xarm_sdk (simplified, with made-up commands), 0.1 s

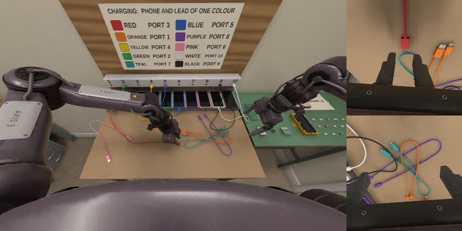R 410 -360 176, 3 25 -97, -99 12 0, 110. L 372 -25 59, -9 -38 -92, 97 -23 0, 26. Base. Head 0 55. Camera 128 -4 642, 57 0 -82, 0 -100 0
right.set_servo_cartesian([409.9, -360.4, 176.3, 179.9, 14.4, -97.0])
right.set_gripper_position(850)
left.set_servo_cartesian([371.6, -25.5, 58.9, 179.9, 22.8, 76.5])
left.set_gripper_position(202)
base.move(0.0, 0.0, 0.0)
head.move(-0.1, 55.0)

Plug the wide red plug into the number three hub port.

right.set_servo_cartesian([409.9, -359.4, 176.9, 180.0, 14.4, -97.0])
left.set_servo_cartesian([369.6, -28.3, 59.3, 180.0, 22.8, 75.5])
base.move(0.1, 0.0, 0.0)
